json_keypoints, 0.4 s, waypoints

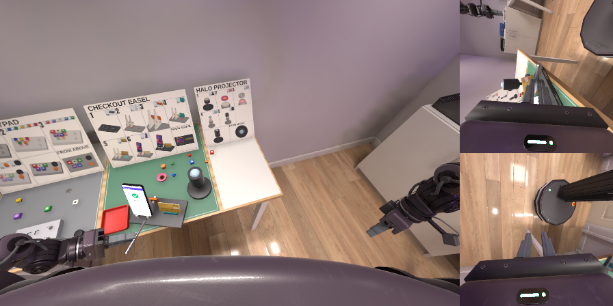R 257 -470 129, -20 28 -94, -43 83 34, 20. L 244 330 103, 30 -85 -43, -23 38 -90, 8. Base. Head 0 54. Camera 125 1 752, 58 0 -81, 0 -100 0
{"right": {"points": [281.2, -503.6, 241.2, 265.9, -486.5, 121.7, 248.6, -453.1, 135.4]}, "left": {"points": [207.8, 431.7, 154.7, 240.8, 335.2, 90.1, 247.2, 324.7, 115.0]}, "base": [0.0, 0.0, 0.000], "head": [-0.002, 0.948]}

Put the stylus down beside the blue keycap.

{"right": {"points": [281.6, -504.7, 240.5, 266.3, -487.4, 121.1, 249.0, -454.1, 134.8]}, "left": {"points": [230.6, 350.2, 207.6, 264.0, 257.6, 138.2, 264.2, 246.9, 155.4]}, "base": [-0.1, -0.1, 0.000]}
